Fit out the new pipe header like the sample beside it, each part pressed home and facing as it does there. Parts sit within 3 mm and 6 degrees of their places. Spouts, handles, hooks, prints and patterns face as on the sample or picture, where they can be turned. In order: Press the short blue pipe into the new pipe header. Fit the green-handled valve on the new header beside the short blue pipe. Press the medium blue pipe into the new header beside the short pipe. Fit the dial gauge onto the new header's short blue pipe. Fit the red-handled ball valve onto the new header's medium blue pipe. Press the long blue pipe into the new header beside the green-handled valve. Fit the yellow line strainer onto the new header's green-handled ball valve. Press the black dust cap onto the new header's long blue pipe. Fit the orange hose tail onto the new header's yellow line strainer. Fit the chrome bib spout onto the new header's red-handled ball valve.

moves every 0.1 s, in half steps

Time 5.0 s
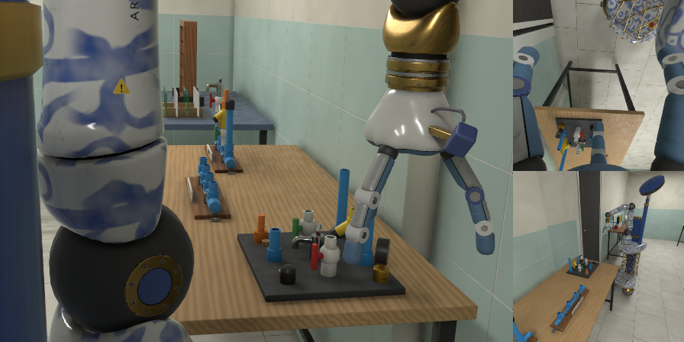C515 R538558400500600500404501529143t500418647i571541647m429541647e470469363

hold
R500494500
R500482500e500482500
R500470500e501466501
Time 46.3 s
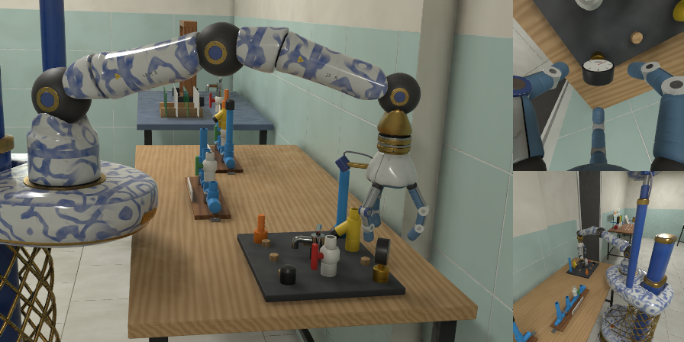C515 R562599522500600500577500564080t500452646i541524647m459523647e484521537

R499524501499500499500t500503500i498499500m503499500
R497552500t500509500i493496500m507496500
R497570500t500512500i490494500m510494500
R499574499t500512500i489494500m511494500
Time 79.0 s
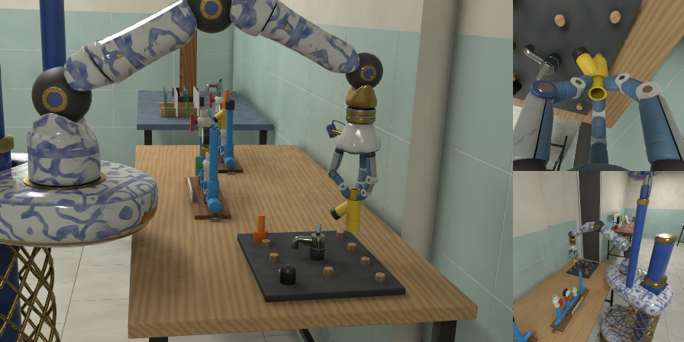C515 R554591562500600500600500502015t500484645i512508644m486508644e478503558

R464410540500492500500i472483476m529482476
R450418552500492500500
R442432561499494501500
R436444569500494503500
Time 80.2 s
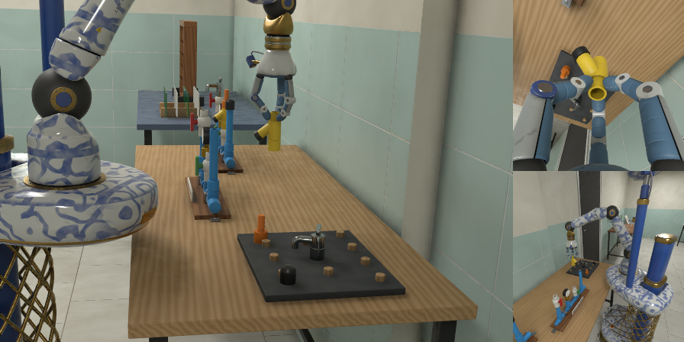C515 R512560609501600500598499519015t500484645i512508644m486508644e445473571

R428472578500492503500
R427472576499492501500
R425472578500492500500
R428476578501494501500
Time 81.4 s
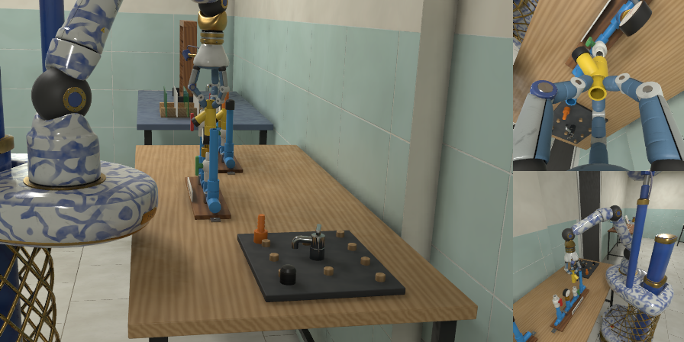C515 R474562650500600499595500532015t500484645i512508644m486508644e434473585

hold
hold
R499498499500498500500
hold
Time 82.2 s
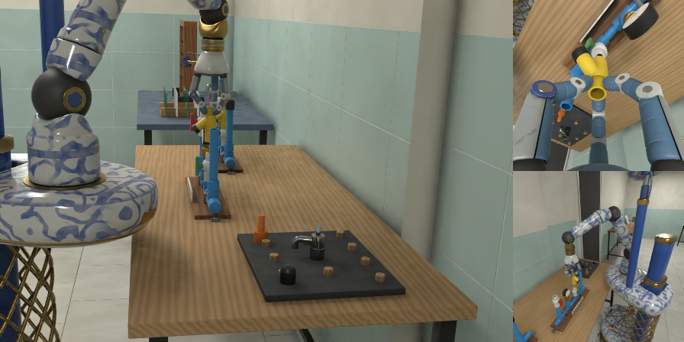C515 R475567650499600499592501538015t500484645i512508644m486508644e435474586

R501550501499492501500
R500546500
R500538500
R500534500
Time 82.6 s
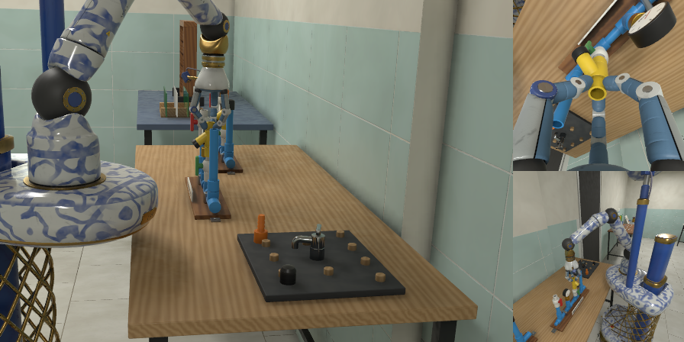C515 R475577650499600498591502541015t500484645i512508644m486508644e438477589

R500532500
R499530499
R499534499
Rt500526483i469482474m531482474
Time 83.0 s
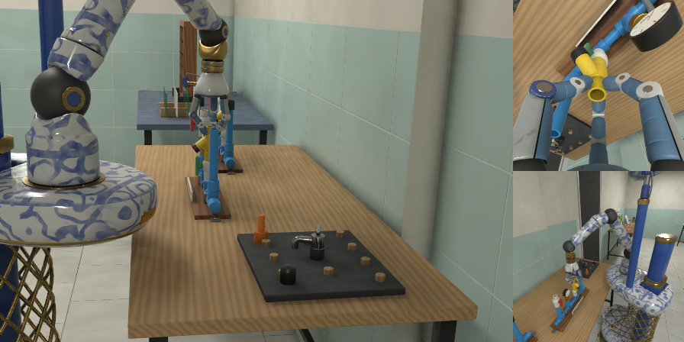C515 R475579650500600499591501541015t500484644i512507643m487508643e440477590

Rt500529481i467481471m534481471
R501522499t500529481i466480470m534480471
R501512499
R501502499m534480470
R501494499
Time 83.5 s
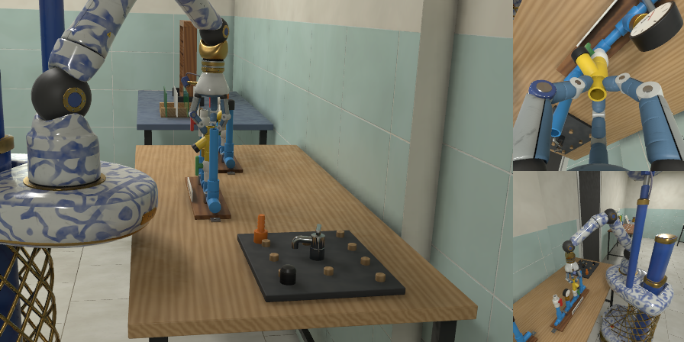C515 R475579650499600498591502541015t500484644i512507643m487508643e439478590

R501494499
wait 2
R501498499t500516492i480488487m520488488
Rt500501500i499500500m501500500
R501488499t500499500i501500500m499500500
R500476497t500499499i501501499m499501499
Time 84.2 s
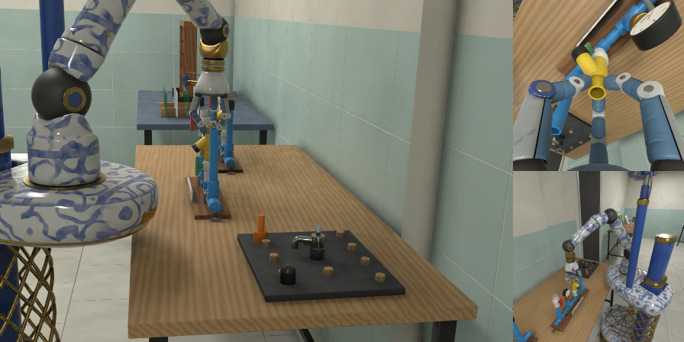C515 R475578650499600498591502541019t500481645i514508645m485509645e439477590

R501460496500502500500t500499499i500501499m499501499
R503450489500504500500t500499499i501501499m498501500
R512450464500508500500t500490501i510505501m491505501
R521458435500514500500t500485502i515508502m486507502
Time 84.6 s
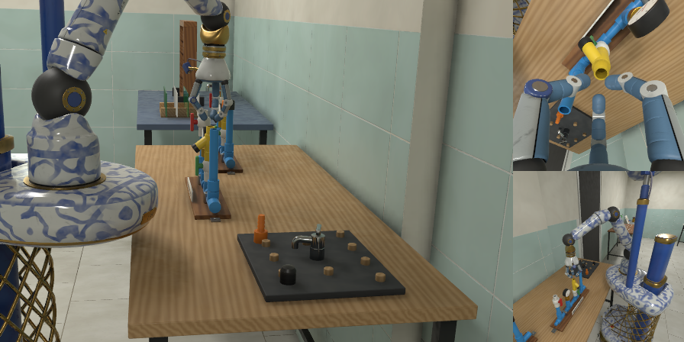C515 R476568647499600499593501538025t500478645i517510644m483511644e436474585

R529478412500516500500t500487502i514508502m487507502
R532498403500516500500t500492501
R533514402499516501500
R533524405499514501500m498501501
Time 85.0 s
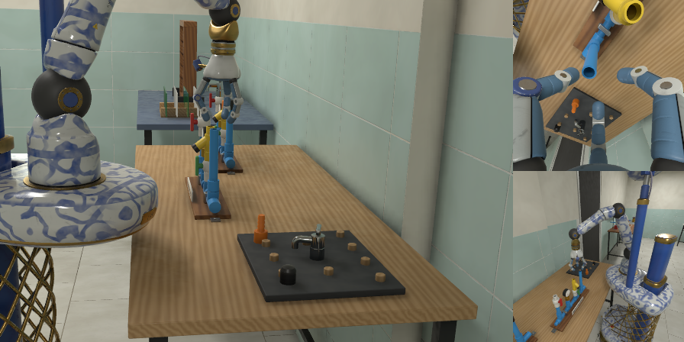C515 R483567626499600499597501526054t500465646i530517646m470517646e432469575

R533530405500514500500t500499500
R532532403499516499500
R531532405499516499500
R531532407499516499500
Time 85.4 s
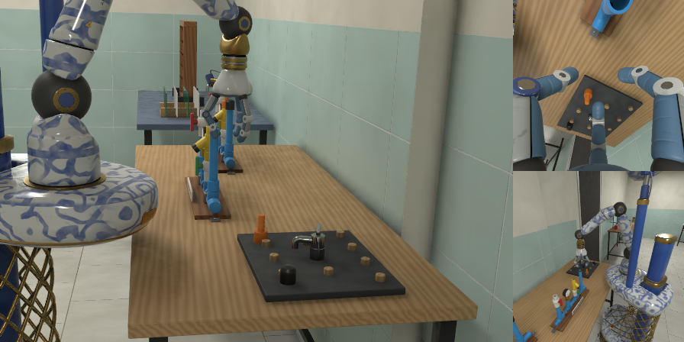C515 R489574605499600500599501515056t500464646i530518646m469518647e432468569

R532532406500516500500
R532532406500514500500
R531532405499514499500
R531532405499516499500i501500501
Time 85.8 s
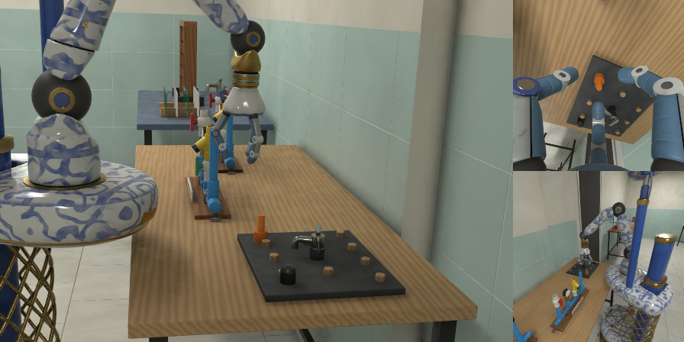C515 R496581584499600500600501503056t500464646i530518646m469518647e436469564

R532534406499516499500
R533534405499516499500
R532532406499516499500
R532532406499514499500
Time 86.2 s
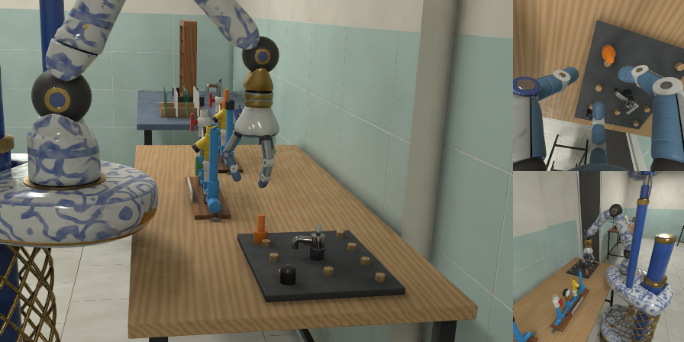C515 R503588564499600500600501491056t500464646i531518647m469518647e443471559

R532534406500514500500
R531534407500516500500
R531534405500516497500
R532536406500516497500
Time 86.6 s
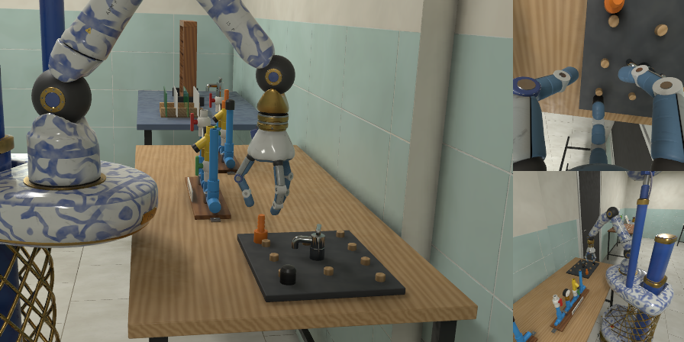C515 R509596543499600501598501480056t500464646i531518647m469518647e452477552

R531538410499516499500
R531542410499514499500
R527546417499514499500
R523546430499512499500
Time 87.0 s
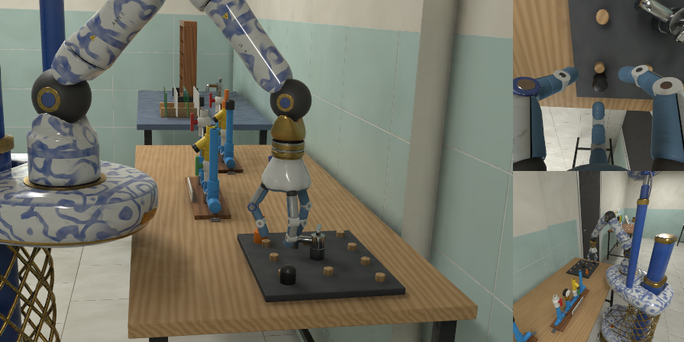C515 R515604525499600501596501470056t500464646i531518647m469518647e462485543

R515538456499510499500
R508530477500506497500
R503516491
hold
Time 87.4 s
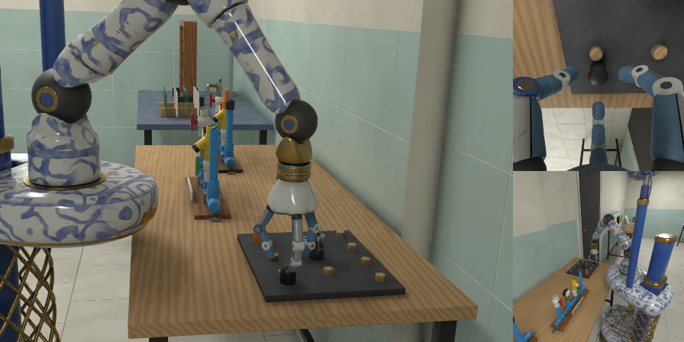C515 R518612517500600501593500465056t500464646i531518647m469518647e466490538

hold
hold
R499516501499502501500t500502500i497498500m503499500
R500532503t500508500i492496500m508496500
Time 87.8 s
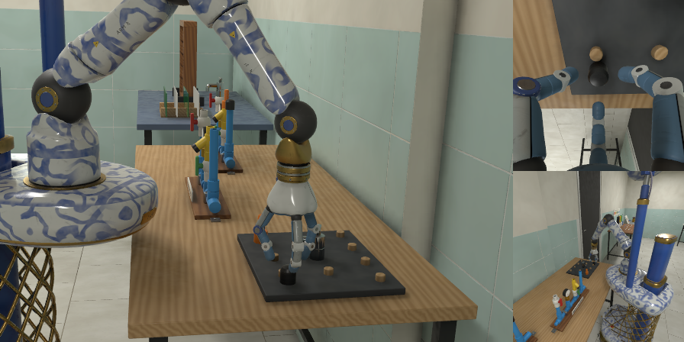C515 R518612517500600500593500464056t500464646i531518647m469518647e467491539

R500536503t500512500i489494500m511494500
R499530501499500499500t500512500i489494500m511494500
R499516501t500504499i494496498m506496498
R499504501t500515494i480488490m520488490
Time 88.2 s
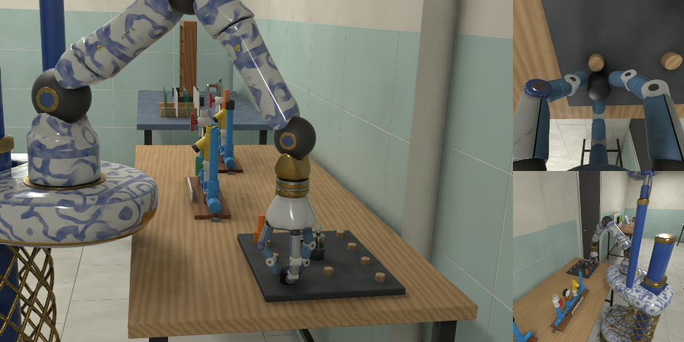C515 R518619517500600499593500464030t500477646i520511647m481511647e470494538

Rt500503500i498499500m502499500
R500496500t500509497i488494495m511494495
R501486499t500519491i476486485m524487485
R500472503t500524487i470482478m530482478
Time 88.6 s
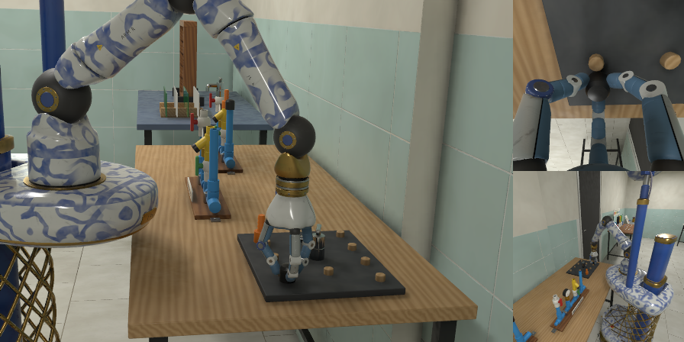C515 R518618517500600499593500464024t500479646i517510646m483510645e469494538

R493456516t500520489i474485482m526485482
R485446536t500518490i476486484m524487485
R477444561t500517491i478487486m522488486
R469446581t500517492m522488487
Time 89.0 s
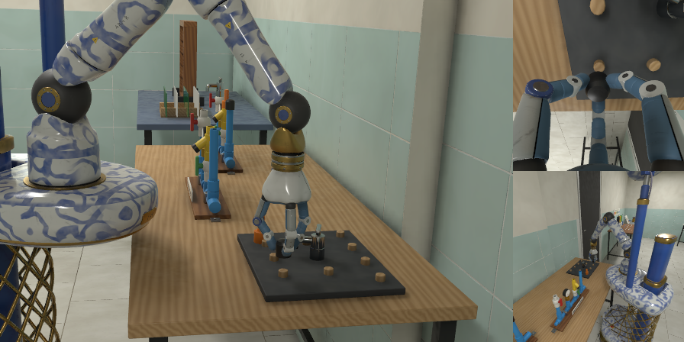C515 R516609523501600499593499464024t500480645i517509645m483510645e462485544

R465448591m522487486
R465450594
R467454595
R467454595
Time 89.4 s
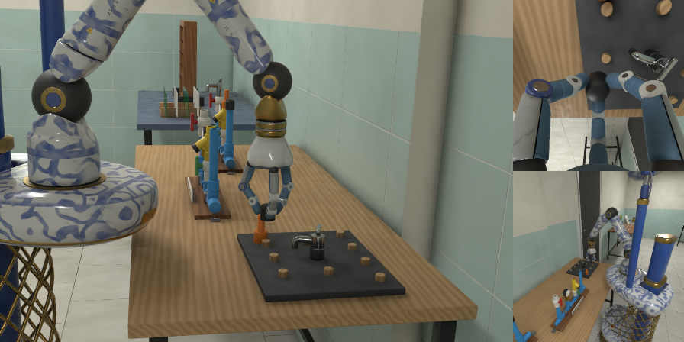C515 R508597545501600499593499464024t500479645i517509645m483509645e451476555

R465454594
R464456595500498503500
R465456594
R466456593
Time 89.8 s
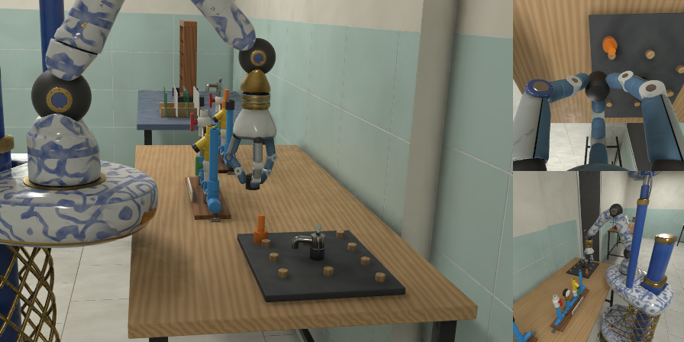C515 R500587566500600499593499464024t500479645i517509645m483509645e440470562

R465456594t500517492m522488487
R465456597
R466456593
R466456593
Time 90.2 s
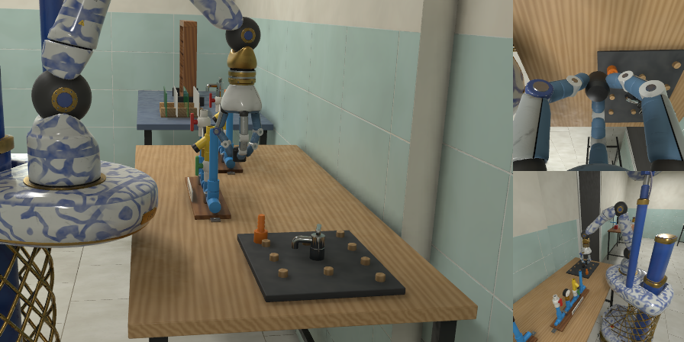C515 R493577587500600499593499464024t500479645i517509645m483509645e431467566

R465456594
R465456594
R467456595
R466460593501500501500
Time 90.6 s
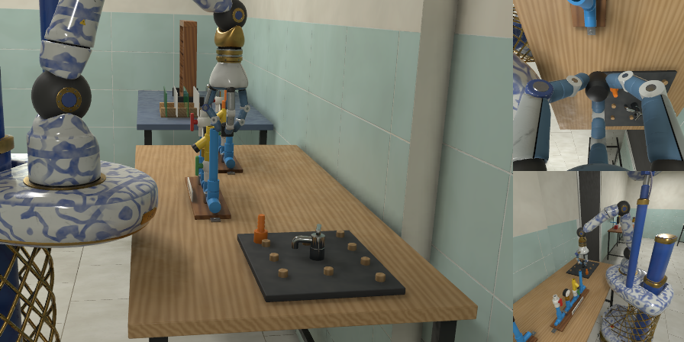C515 R486567608501600499593499464024t500479645i517509645m483509645e426466569

R468464591
R469468584
R477482561501500501500
R487494540
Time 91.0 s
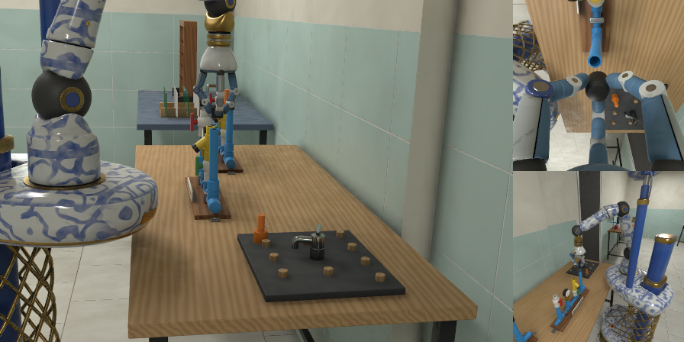C515 R479561625500600499593499464024t500479645i517509645m483509645e426467573

R493498519
R497500506
hold
hold
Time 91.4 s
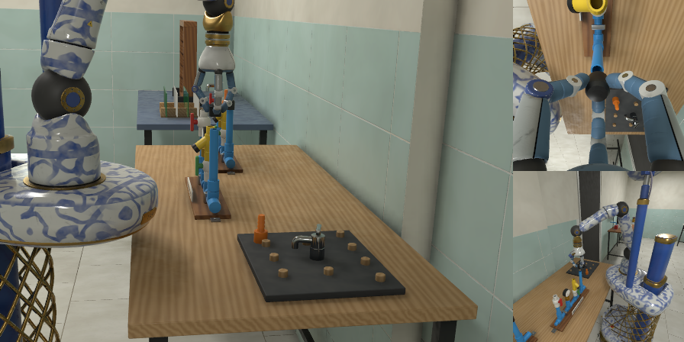C515 R479561628500600499593500464024t500479645i517509645m483509645e427467574

R499512499504500501500t500520489i474486482m526486483
R499524499t500529482i465480471m535481472
R500534497504500501500t500530482i464480470m536480471
R499538499t500530481i464479469m536479469
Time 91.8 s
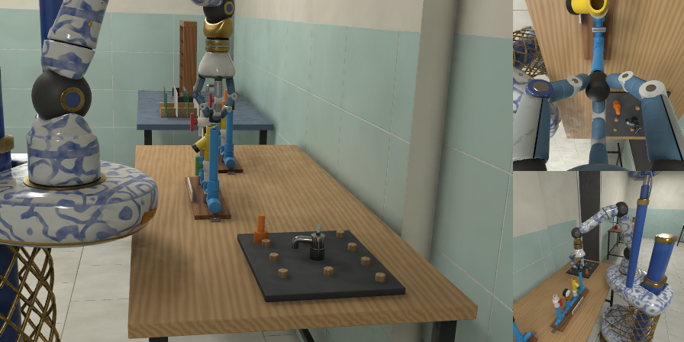C515 R479566628499600502593502464023t500480645i516510645m484510645e428468574

R499536499
R500530500
R500528500
R500532500i463478467m537479468
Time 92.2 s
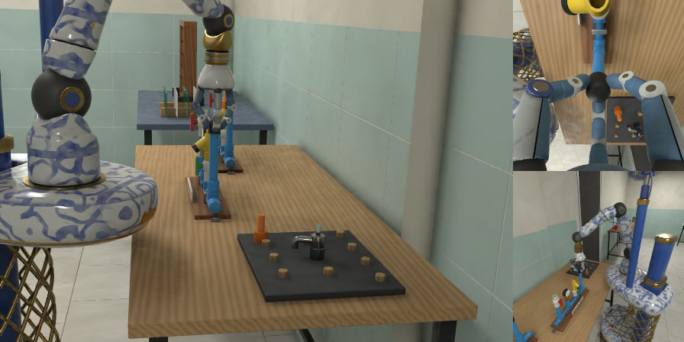C515 R478572628499600502593502464023t500481644i516510645m484510645e430469576

R500534500t500530481m538479467
R500530500
R500524500m537478468
R500522500
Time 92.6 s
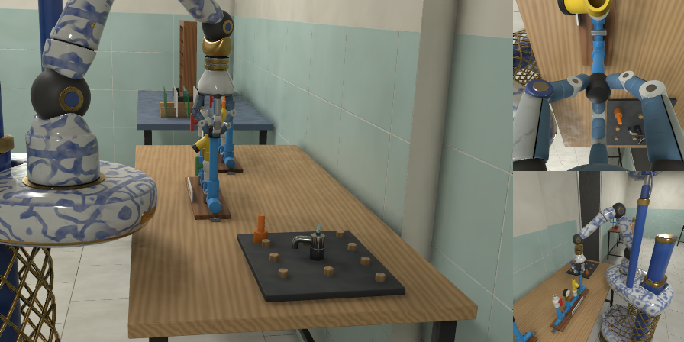C515 R478575628499600503593502464022t500480644i516509645m484510644e431469577

R501514499
R500508500
R500506500
hold
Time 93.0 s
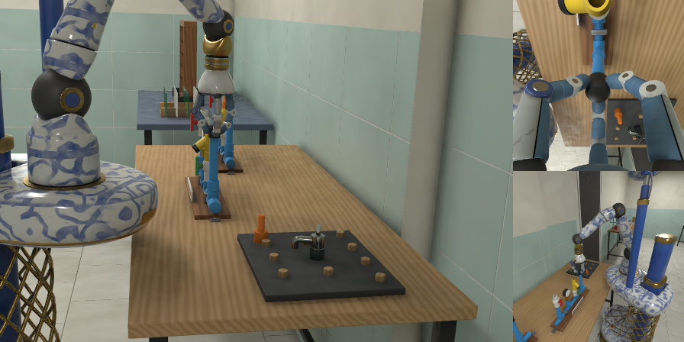C515 R478575628499600503593502464022t500480644i516509645m484509644e431469577

hold
R500510500t500517492i478488487m521488487
R500508500t500500501i499500500m501500500
R500500500t500499500i501500500m500500501
R500488500t500499500i501500500m499500500
R500470500t500499499i501500500m499500500
R501450499t500498499i501501499m499501499
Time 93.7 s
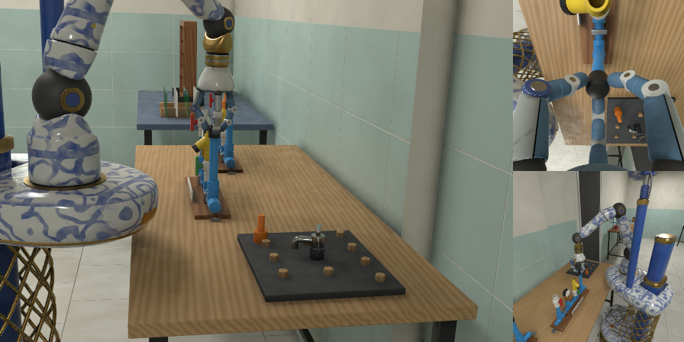C515 R478572628499600502593502464029t500477645i519510646m481511646e430469576

R503430494t500494500i506504500m495503500
R507426484t500494501i506504501m494504501
R520468459i505503501m494503501
R534518433t500498501i503502501
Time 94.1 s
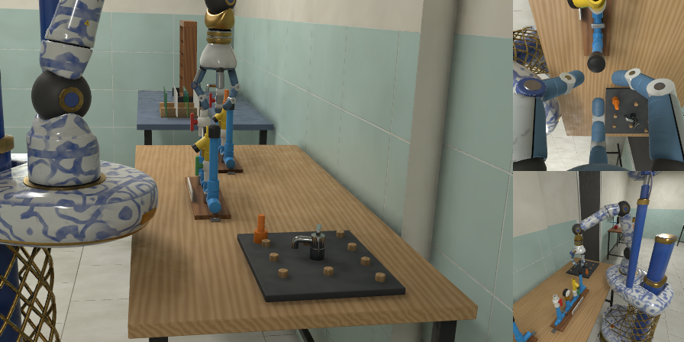C515 R480560623499600503593502464040t500471646i524514646m476514646e425466571

R541548423m498501501
R537558424499500499500
R535560426
R537560424
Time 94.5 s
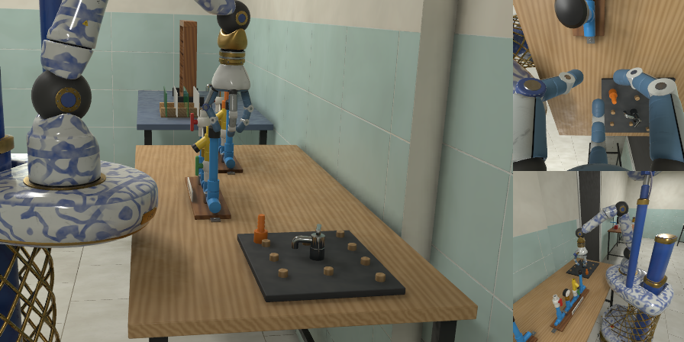C515 R488571607499600502593502464044t500470646i525515646m474515647e430467569

R538560426499500499500e530510504
R535560426e535512504
R534558427
R537558424499500499500
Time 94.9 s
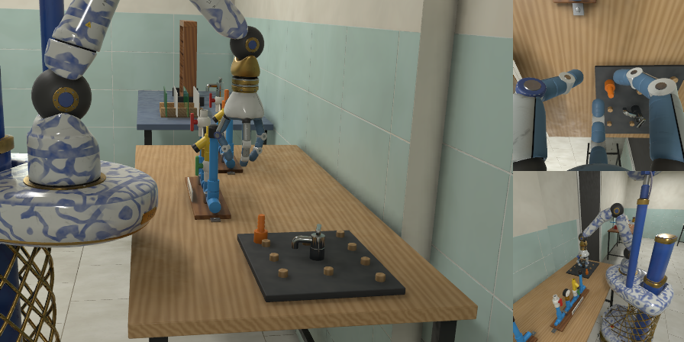C515 R496585590499600502593502464044t500470646i525515646m474515647e438470569

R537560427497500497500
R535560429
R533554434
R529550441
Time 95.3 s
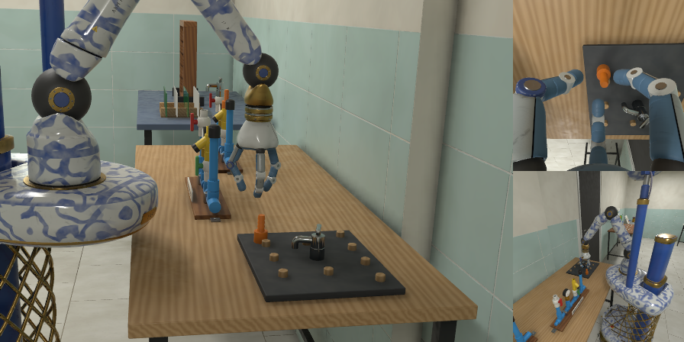C515 R504598575499600501593501464044t500470646i525515646m474515647e449475566

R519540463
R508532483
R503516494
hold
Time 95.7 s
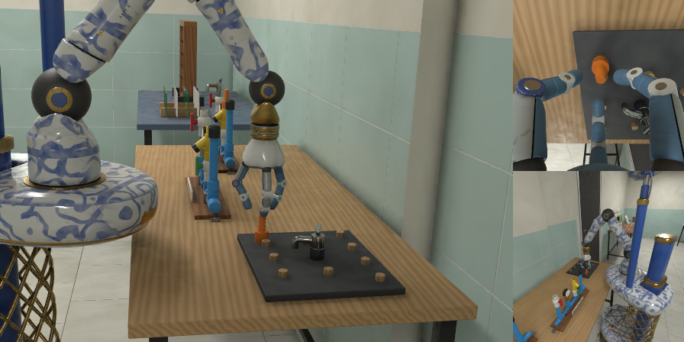C515 R506605569499600501594501465044t500470646i525515646m474515647e455479565

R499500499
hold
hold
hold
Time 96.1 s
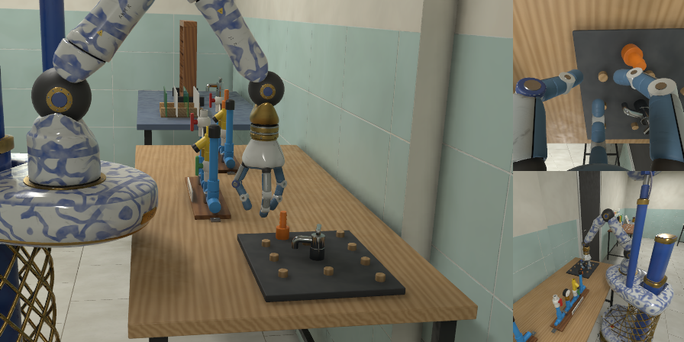C515 R506605569500600501593500464044t500470646i525515646m474515647e455479565

hold
R513498510m501500500
R529496519t500502500i496498499m505498499
R546496527t500501500i500499500m501500500
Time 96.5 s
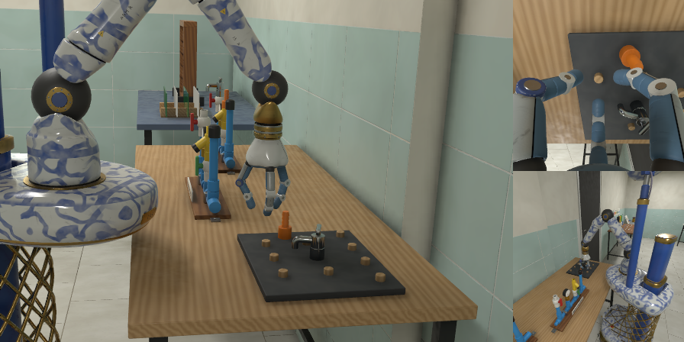C515 R509604571500600500593500464042t500471646i525515646m475514647e456480566

R554498533499500499500
R547502529
R536502521i501501500
R519502510
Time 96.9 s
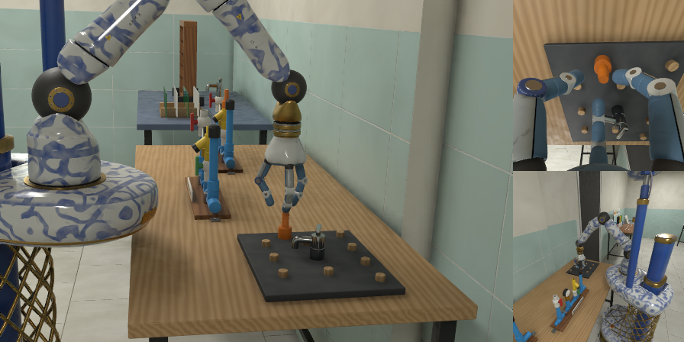C515 R519604577500600499593500464041t500472646i525514646m476514647e462485569

hold
hold
hold
R499522499t500504500i496498500m505497500
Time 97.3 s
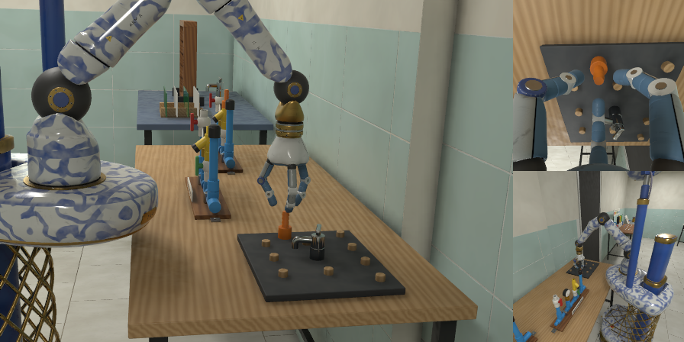C515 R520604577500600500593500464042t500472646i525515646m475514647e462485569

R499544499501500501500t500510500i491495500m510494500
R501548499t500511501i491495501m510494500
R500540500t500511500i490494500m509495499
R499524501t500505500i496498500m505497500
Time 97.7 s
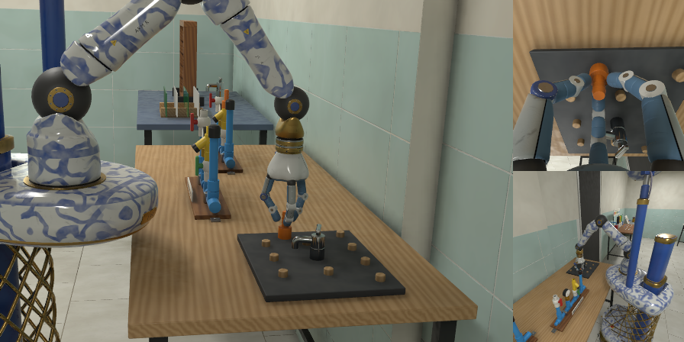C515 R520614577499600500593501464020t500483647i517510647m485509647e467490570

Rt500504500i495497500m503498500
Rt500505497i492496496m507496496
R500498500t500512493i484491490m515491490
R500486500t500514492i482490488m518490488
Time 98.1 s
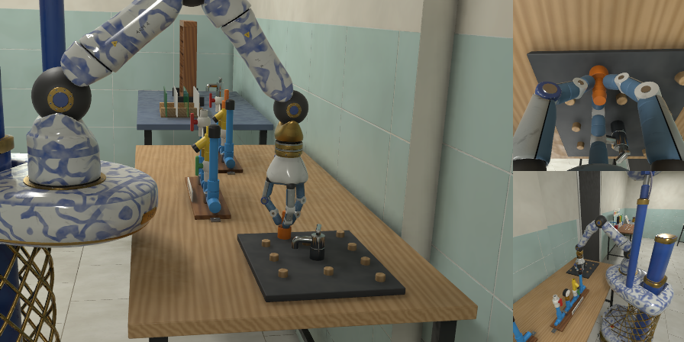C515 R520615577500600500593500464012t500487646i513507646m488507646e467491570

R500470500
R500450500500502500500t500516491i479488486m521488486
R499432501500504500500t500518490i477487484m522488484
R493412510500506500500m523487484
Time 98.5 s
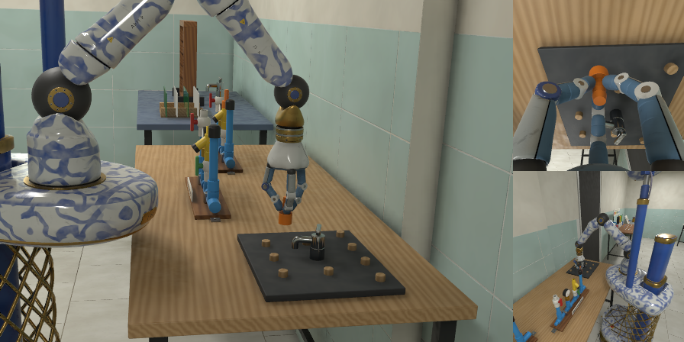C515 R520605577500600500593500463011t500487645i512507646m489506645e462485569

R488400519500506500500t500519489i475486482m524487483
R481400529500506500500i476486482
R475404540499506501500t500518490i476486483
R466414553499508501500m523487484
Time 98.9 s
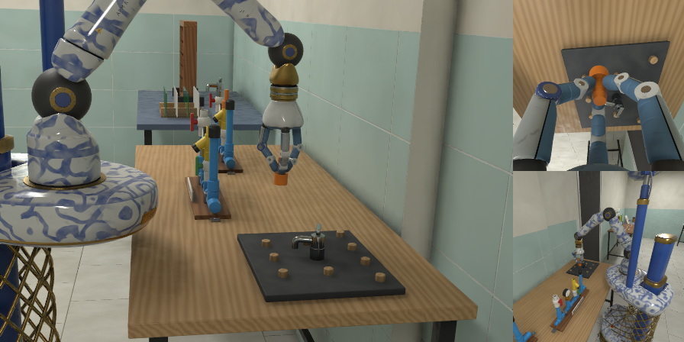C515 R516583583501600500591500459011t500488645i513507646m489506645e449476569

R460424564501508501500
R455436570501506501500
R452446576499506501500t500517490i477487484m522488485
R449454582499508501500
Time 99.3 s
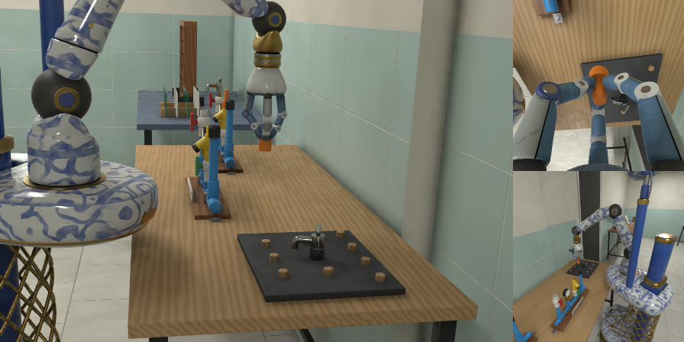C515 R506569599501600500589499454011t500488645i513507646m489506645e438471571

R445462586501508501500
R445468586501506501500
R444470587500506503500
R445472586500508503500
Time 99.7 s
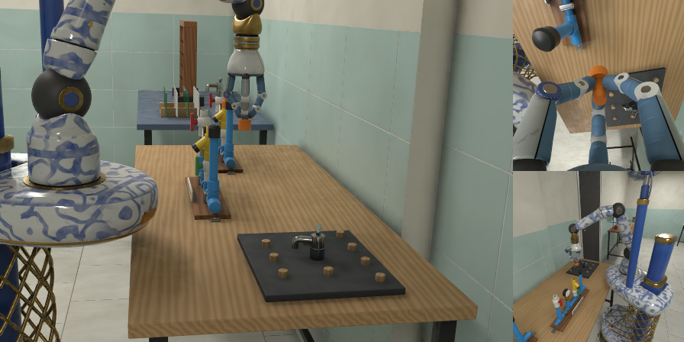C515 R495561618500600500586500449011t500488645i513507646m489506645e432469575

R444474587500508500500
R444478587500506500500
R444482587501506501500
R447488585501506501500
